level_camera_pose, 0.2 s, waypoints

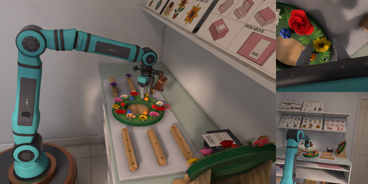R 66 600 1131, 0 100 -1, 51 1 86, 52. Base. Camera 1499, 2 46 89, 100 -4 0
R517650533500600499551501586052 B500500500

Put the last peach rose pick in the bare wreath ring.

R517644535500600500550500586052
